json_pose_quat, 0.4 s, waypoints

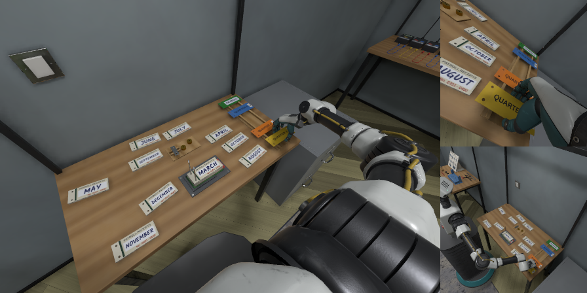R 398 -623 46, -1 7 -100, 100 7 0, 53, tips 15 11 125, 21 80 125, 4 79 126, -12 79 122, -28 76 109. Base. Head -34 49. Camera 88 -40 659, 51 -37 -77, -56 -83 3
{"arm": {"position": [0.398, -0.623, 0.046], "rotation": [0.026, -0.683, -0.730, -0.021], "gripper": 0.053, "thumb": [0.015, 0.011, 0.125], "index": [0.021, 0.080, 0.125], "middle": [0.004, 0.079, 0.126], "ring": [-0.012, 0.079, 0.122], "little": [-0.028, 0.076, 0.109]}, "base": [0.000, 0.000, 0.000], "head": [-0.598, 0.849]}

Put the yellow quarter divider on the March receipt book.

{"arm": {"position": [0.399, -0.626, 0.046], "rotation": [0.025, -0.685, -0.728, -0.019], "gripper": 0.039, "thumb": [0.015, 0.015, 0.125], "index": [0.021, 0.078, 0.125], "ring": [-0.012, 0.078, 0.122]}, "head": [-0.597, 0.849]}
